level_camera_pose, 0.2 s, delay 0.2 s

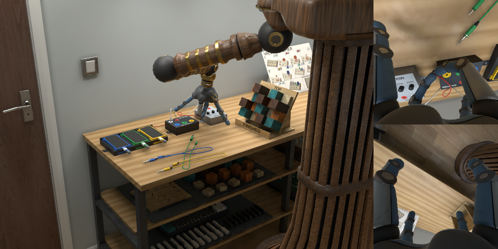R 884 655 2240, 0 100 0, -93 0 -38, 195, tips 0 -110 179, 109 0 179, 0 109 179, -109 0 179. L 67 873 2124, -14 99 5, -32 0 -95, 3, tips 0 10 162, 139 0 164, 0 -12 162, -140 0 163. Base. Camera 938, 0 39 92, 100 1 0
R721664810500600500407500462195t500500500i500500500m500500500r500500500 L517718781486599505468500405003t500500500i500500500m500500500r500500500 B500500500

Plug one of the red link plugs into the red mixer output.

L517722781486599505468500405000t500497498m500505497
